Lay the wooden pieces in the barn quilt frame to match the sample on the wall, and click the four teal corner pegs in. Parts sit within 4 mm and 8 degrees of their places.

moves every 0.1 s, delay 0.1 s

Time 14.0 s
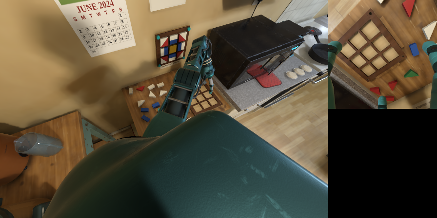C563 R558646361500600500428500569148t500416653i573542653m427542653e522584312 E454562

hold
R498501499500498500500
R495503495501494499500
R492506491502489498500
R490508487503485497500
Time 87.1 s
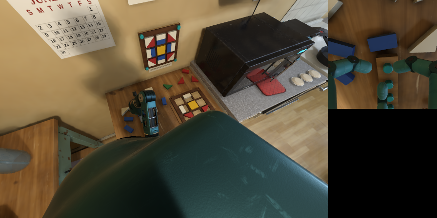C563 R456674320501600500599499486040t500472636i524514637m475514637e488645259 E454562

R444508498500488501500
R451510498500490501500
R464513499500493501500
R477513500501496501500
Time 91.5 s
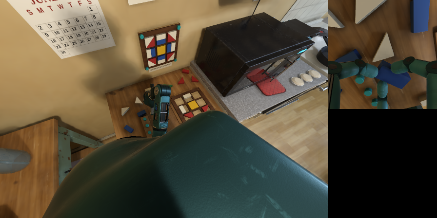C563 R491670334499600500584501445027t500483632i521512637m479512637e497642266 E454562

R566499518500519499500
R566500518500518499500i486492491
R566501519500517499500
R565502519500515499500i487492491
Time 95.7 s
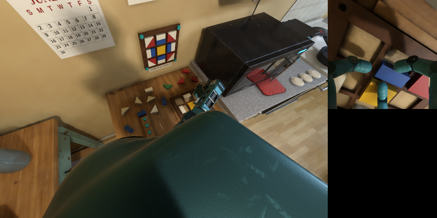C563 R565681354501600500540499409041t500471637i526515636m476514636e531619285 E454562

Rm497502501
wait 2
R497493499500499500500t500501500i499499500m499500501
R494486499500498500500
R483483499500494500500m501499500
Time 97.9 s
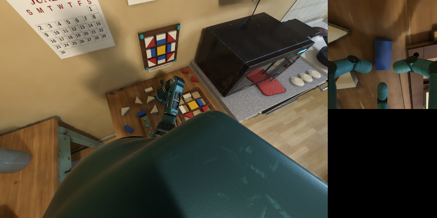C563 R503680349500600500595500468040t500472637i524514636m475515637e504634280 E454562

R501514500500501500500
R501514499
R500509500
hold
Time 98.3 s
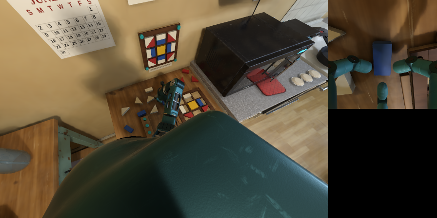C563 R503685349500600500594500467040t500472637i524514636m475515637e504635279 E454562

hold
R500501500
hold
Rt500502500i498499500m503498500
Rt500505500i496498500m505497500
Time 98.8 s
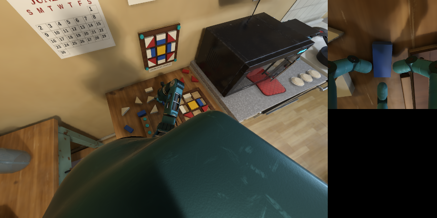C563 R503685349500600500594500467039t500472637i524514636m475514637e504635279 E454562

hold
Rt500504500i496498500m505497500
Rt500499500i499500500m501500500
Rt500505496i491495495m508496495
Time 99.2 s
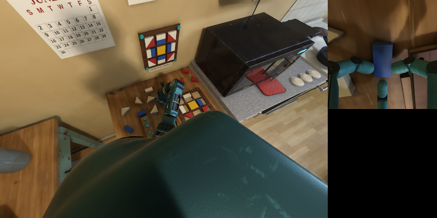C563 R503685349500600500594500467031t500476637i522513637m481511637e504635279 E454562

Rt500511492i484491488m515492488
Rt500516489i479488483m519489484
Rm513493490
R500500500t500518489i477487483m506496498
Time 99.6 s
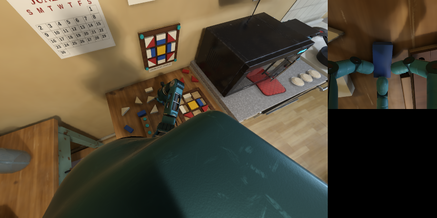C563 R503685349500600500594500467017t500475637i521512636m498501622e504635279 E454562

Rt500516490i479488485m499500505
Rt500514492i482489488m496503507
Rt500511493i485491491m493504506
R500499500t500507496i490494495m491505506
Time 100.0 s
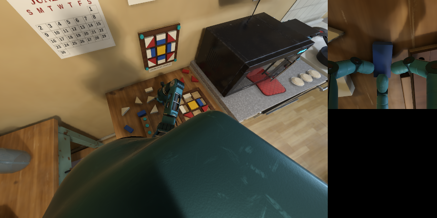C563 R503685349500600500594500467020t500476637i521512637m495503629e504635279 E454562

R500494500t500505497i492495496m491505505
R501486500t500504498i494496497m493504504
R505477498500504500500t500503498i495497497m495503503
R511472495500509500500m497502501
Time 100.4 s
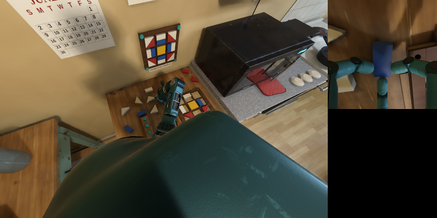C563 R504680349500600500594500465026t500475637i521512637m486508634e504635279 E454562

R524475490499518500500t500505497i493496496m500500499
R536481485499526500500t500507496i491494494m504498497
R544488483500532500500t500510495i488493492m506496496
R546492482500534500500t500511494i486492491m507496496
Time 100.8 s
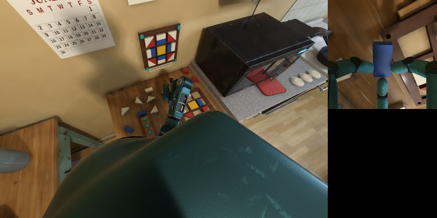C563 R517671343500600500577500436025t500475637i521512637m488507632e508637274 E454562

R546496482500534500500m504498498
R546499481500534500500t500510494i487492492m501499500
R546501481500535500500t500509495i489493493m498501501
R545503482499535499500t500508495i490494494m497502502
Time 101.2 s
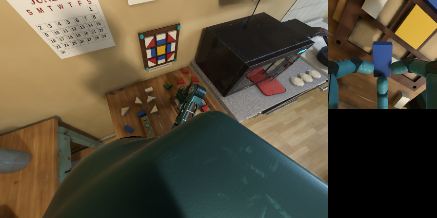C563 R539670334499600500530501405023t500475637i521512637m491505631e512639267 E454562

R542505484499532499500t500507496i491494495m496502502
R538507485500528499500t500506496i492495495m497502502
R529509488500521499500
R520509492500515499500i492495495
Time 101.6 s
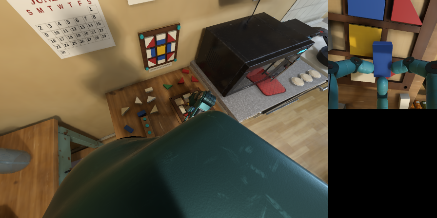C563 R552673329499600500496500400025t500475637i521512637m488507633e514640263 E454562

R510506496500508499500i491494495
Rt500507496i491494494m501500499
Ri490494494
Rt500508496i490493494m502499499
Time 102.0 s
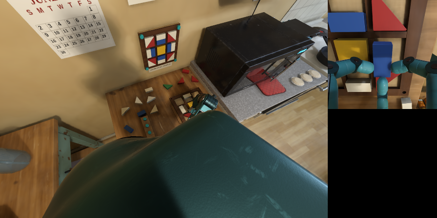C563 R555675328500600500489500401025t500475637i521512637m488507632e515641262 E454562

R500500500i489493493
R501504499499499502500i489493493
R501508498498498504500i490493493
R501510499498499504500
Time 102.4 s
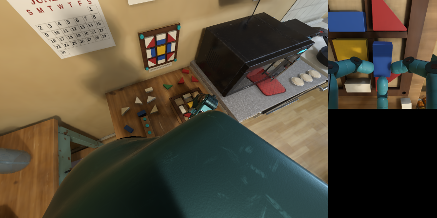C563 R555676328497600499490498401024t500475637i521512637m489506632e516640263 E454562

R500509500t500507496i491494494m499501501
R500507500499500501500i491494495
R500505500i492494495m498501501
R501503501t500506496
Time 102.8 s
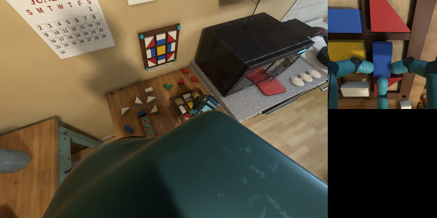C563 R555680328495600497490496401025t500475637i521512637m488507633e516640263 E454562

R502501501i492494495
R501501501501500499500i492494495
R500502501501500498500t500507496i491494495m501500500
R499503501502500496500t500508495i490493493m501499499
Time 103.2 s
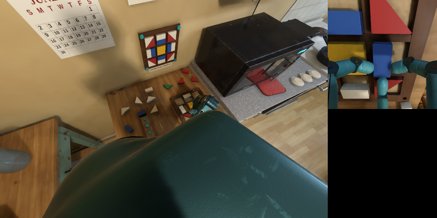C563 R555680328496600498490497400025t500475637i521512637m488507633e516640263 E454562

R499503501502500496500t500506496i493495495m499500500
R499502501501500497500t500505497i493495496m498501501
Rt500504498i495496497m497502502
Ri494496497
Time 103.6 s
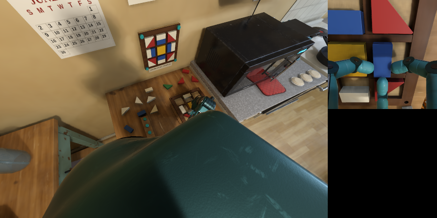C563 R555681328500600499490499400027t500475637i521512637m486508634e514641261 E454562

Ri494495496
Ri495496497
Rt500501499i498499499m501500500
Rt500499500i501500500
Rt500498500i501501500m499500500
Rt500497500i502501500m498501500
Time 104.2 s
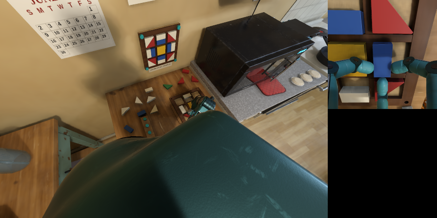C563 R555681328500600499490499400028t500475637i521512637m486508634e514641261 E454562

Rt500497500i503502500m497502500
Rt500494500i505503499m493504500
Ri503502499m492505501
Rm493504502
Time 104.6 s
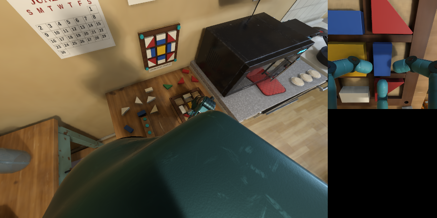C563 R555681328500600500490500400040t500470636i526515637m479512635e514641262 E454562

Rm495503502
hold
hold
hold
R498494500500499500500t500500501i499499500m500500501
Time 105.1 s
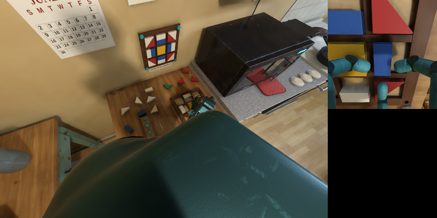C563 R555681328500600500490500400043t500469636i526515636m475514636e514641262 E454562

R495487500500498500500i498499499m502499499
R485484502500493500500t500506498i491495496m508495496
R472486503500487500500t500511494i485491491m515491491
R459488504500480500500t500502500i501501501m498501501
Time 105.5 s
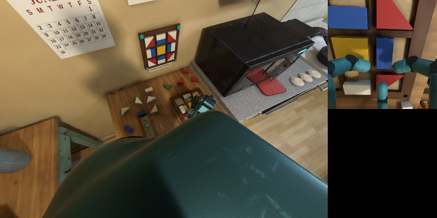C563 R551676329500600500497500400034t500472636i521512634m480512634e512641262 E454562

R450490505500476500500m493504504
R444493506500472501500t500495503
R442497506500470501500
R441499506500469501500
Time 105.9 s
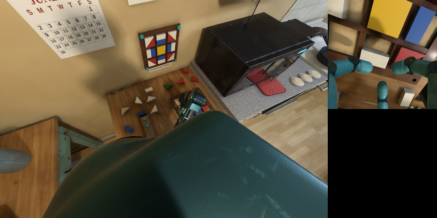C563 R530672331501600500533500406038t500472636i523514636m476514636e506643262 E454562

R440500506499469501500
R439503505499469501500
R441505506500469501500
R446509505500471501500
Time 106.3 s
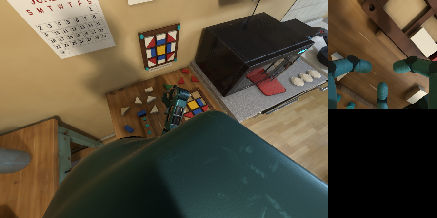C563 R505673333501600500571499429040t500471636i524514636m476514636e500643264 E454562

R453511505500475501500
R466514503500482501500
R480515502500489501500
R491510501500495501500
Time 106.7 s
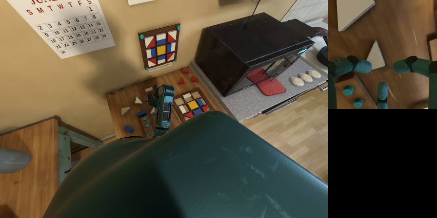C563 R488678335501600500590499456040t500471636i524514636m476514636e496642265 E454562

hold
R500500500
hold
R500501500
R500507500
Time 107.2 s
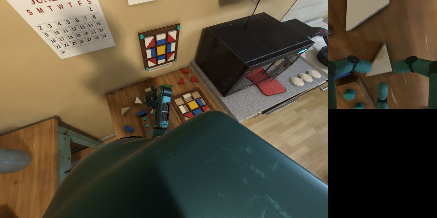C563 R486680335500600500591500458040t500471636i524514636m476514636e496642266 E454562

R500513500
R500513500
R500509500
R500505500
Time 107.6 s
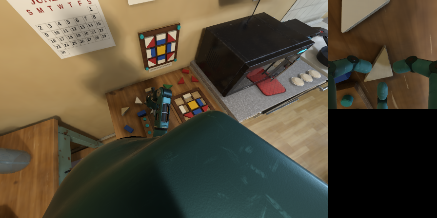C563 R486684335500600500591500458040t500471636i524514636m476514636e495643264 E454562

hold
hold
hold
Rt500506500i496498500m504498500
R500499499
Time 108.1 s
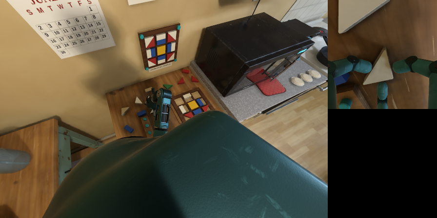C563 R486685335500600500591500458038t500473636i524514636m476514636e495643264 E454562

Ri496498500m504498500
Rt500503500i496498500m504498500
Rt500498500i499500500m501500500
Rt500504497i492495495m508495495
Rt500510493i484491488m516491488
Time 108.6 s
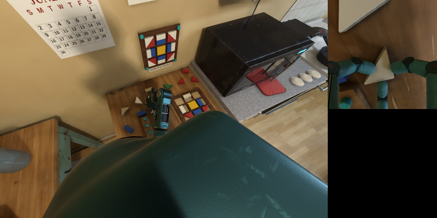C563 R486685335500600500591500458030t500476636i520512636m480512637e495643264 E454562

Rt500515490i479488483m521488483
hold
Ri479488484
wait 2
R500492500
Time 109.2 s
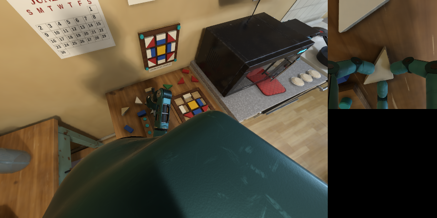C563 R486685335500600500591500458030t500477636i520512636m480512636e495643264 E454562

R501484500500501500500
R507475498500505500500
R516472495500511500500
R529475490500521500500
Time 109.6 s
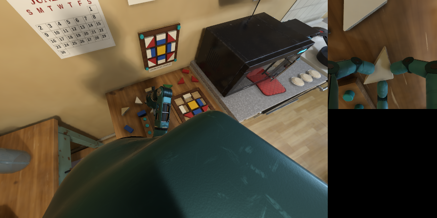C563 R489676334500600500587500451030t500477636i520512636m480512636e497643265 E454562

R541483485500530500500
R548489482500536500500
R549493483500538500500
R550497483499538499500
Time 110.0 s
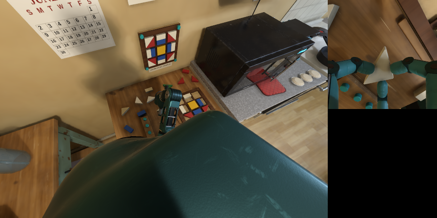C563 R505670328499600501560501420030t500477636i520512636m480512636e500645258 E454562

R550500483499538499500
R549501483499538499500
R549503482500538499500
R546505484500536499500
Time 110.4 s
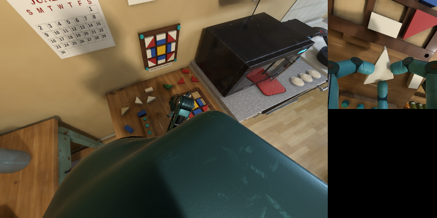C563 R526670321499600500509500400030t500477636i520512636m480512636e502646252 E454562

R541507486500531499500
R532509489499524499500
R522510492499517499500
R511507496499509499500i480488484m520488484
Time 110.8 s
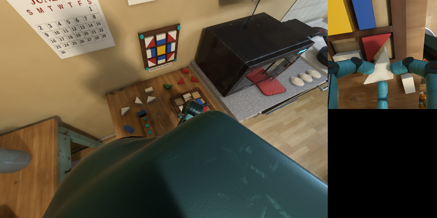C563 R541673316499600500468500405030t500477636i520512636m480512636e503646250 E454562

hold
R500500500500500499500
hold
R500501500
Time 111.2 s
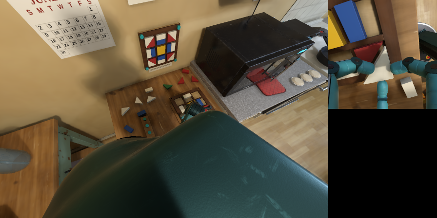C563 R543674315500600500464500407030t500477636i520512636m480512636e503646250 E454562

R500504500501501500500
R499508499502501500500
R499509499
R500508500
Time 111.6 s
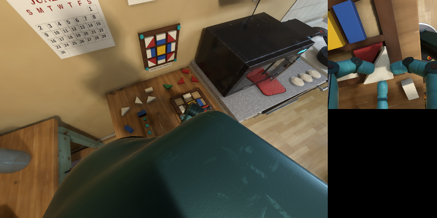C563 R543677315500600501463501407030t500477636i520512636m480512636e502647248 E454562

R501507502
R501506502
R500504502
R500504500
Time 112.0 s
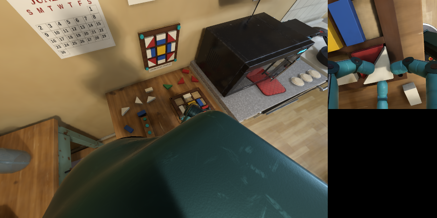C563 R543679315500600502463501407030t500477636i520512636m480512636e502647248 E454562

R500504500
R500503500
hold
hold
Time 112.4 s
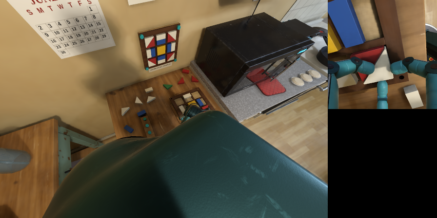C563 R543681316500600502463501407030t500477636i520512636m480512636e501647248 E454562

hold
Rt500508495i489493493m511493493
Rt500500499i499500500m501500500
Rt500499500i501500500m499500500
Rt500498500i502501500m498501500
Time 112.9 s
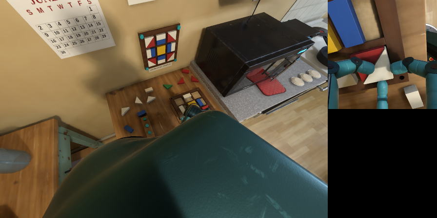C563 R543681315500600502463501407030t500476636i520512637m480512637e501647248 E454562

Rt500497500i503502500m497502500
Rt500496500i504502500m496502500
hold
hold
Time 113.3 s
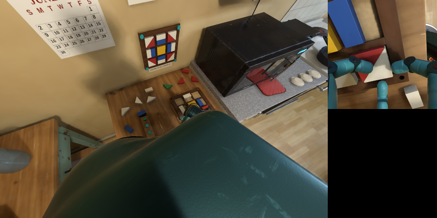C563 R543681315500600502463501407037t500473636i523513636m477513636e501647248 E454562

hold
hold
R499496499
R498488498
R493483492500497500500
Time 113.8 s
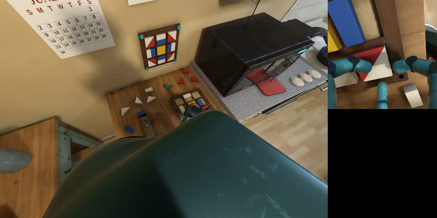C563 R543679315500600502463502407040t500472636i524514636m476514636e501647248 E454562

R484481483499492500500
R474485472499487500500
R464491463499482500500
R460500459499480500500
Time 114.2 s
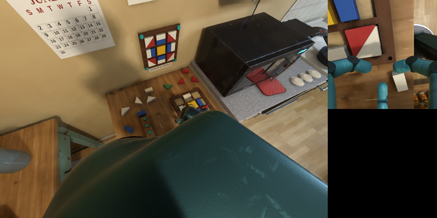C563 R533672305500600501479501402040t500472636i524514636m476514636e496648240 E454562

R461508459499479500500
R469514467499483501500
R480519479499489501500
R490517491499494501500
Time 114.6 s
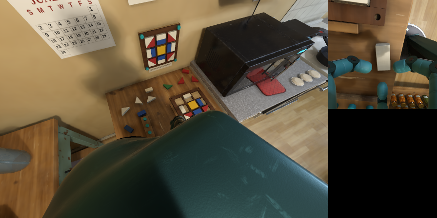C563 R520677291500600500503500400040t500472636i524514636m476514636e486647225 E454562

R497509497
hold
hold
R500500500
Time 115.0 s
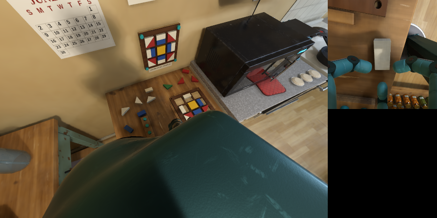C563 R519680290500600500505500400040t500472636i524514636m476514636e484647223 E454562

R500504500
R500511500
R500514500
R500512500
R499507500
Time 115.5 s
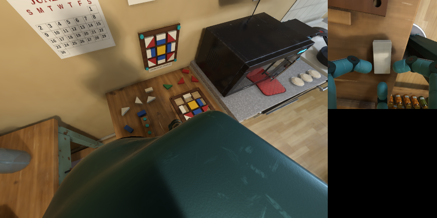C563 R519684290500600500505500400040t500472636i524514636m476514636e483647222 E454562

hold
R500500500
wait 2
Rt500506500i496498500m504498500
hold
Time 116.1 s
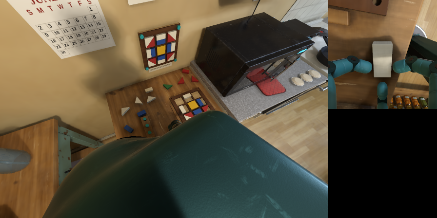C563 R519685290500600500505500400038t500473636i524514636m476514636e483647222 E454562

Ri496498500m504498500
Rt500499500i499500500m504497500
R500500500t500504497i492495495m507496496
Rt500511493i484491489m514492490
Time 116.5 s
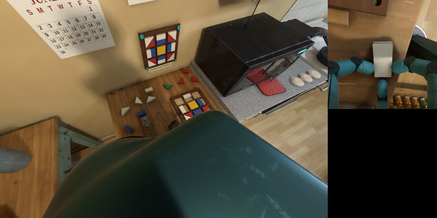C563 R519685290500600500505500400030t500475636i522513637m482510636e483647222 E454562

Rt500516489i478487483m518490484
Rm513492489
Rt500518489i477487483m507496497
Rt500516491i478487485m500500505
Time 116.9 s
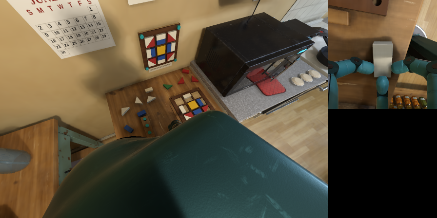C563 R519685290500600500505500400017t500476636i522513637m498501623e483647222 E454562

Rt500514492i481489487m496502507
Rt500511493i484491490m493504506
Rt500509495i488493493m492505505
R500497500t500506497i491495495m491505505
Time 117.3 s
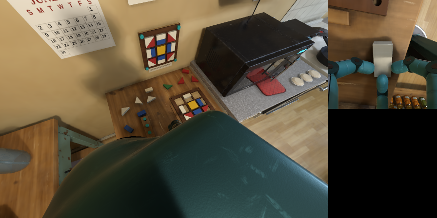C563 R519685291500600500505500400022t500476637i522513637m492504630e483647222 E454562

R500490500t500504497i493496496m492504504
R502481502t500503498i494497497m494504503
R505475504500501500500
R514473511500503500500t500505497i492495495m500500499
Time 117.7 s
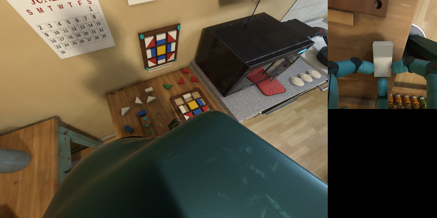C563 R520678291500600500505500400028t500476637i521512637m485509634e485647225 E454562

R527477521500505500500t500508496i489493493m505497497
R537483530500506500500t500510494i486492491m508496495
R542490534500506500500t500511493i485491490m507496495
R544495535500506500500t500511494i486491491m504498498
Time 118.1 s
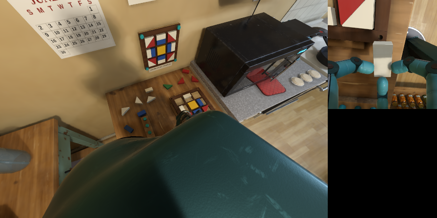C563 R533671302500600500497500400023t500476637i521512637m491505630e498648241 E454562

R545499536500505500500t500510494i487492491m500500501
R542502534500504499500t500509495i488492492m498501502
R538505531500503499500t500508495i489493493m497502502
R532508525501503499500t500507496i490494494m497502502
